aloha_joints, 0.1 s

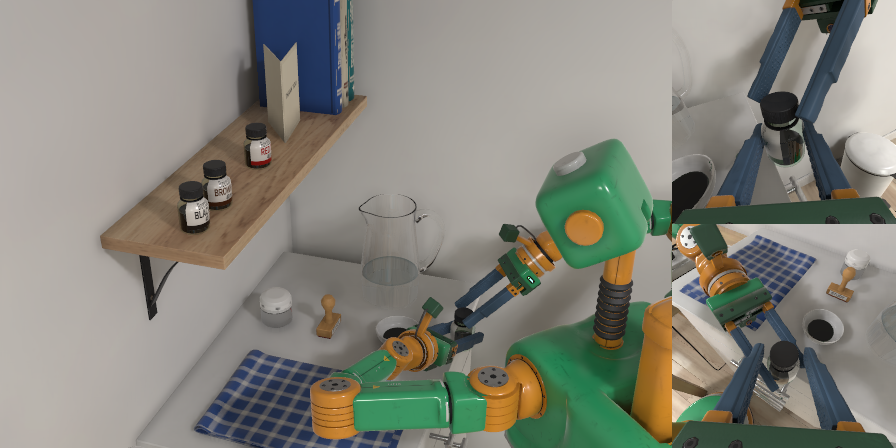R joints 122 43 -109 118 -64 33 -5, 364 33 108, 22 73 -64, 95 -30 -1, 47. L joints 90 72 -108 129 -41 9 -64, 369 30 60, 38 -87 -31, -92 -39 -3, 42. Torso joints 630. Camera -731 783 1021, 80 -36 -49, -43 -90 -2
[1.577, 1.252, -1.878, 2.248, -0.722, 0.154, -1.108, 0.53, 2.128, 0.753, -1.908, 2.063, -1.109, 0.569, -0.088, 0.58, 0.630]

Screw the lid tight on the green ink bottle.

[1.575, 1.253, -1.875, 2.248, -0.721, 0.155, -1.110, 0.41, 2.175, 0.649, -1.887, 1.965, -1.044, 0.719, -0.073, 0.58, 0.630]
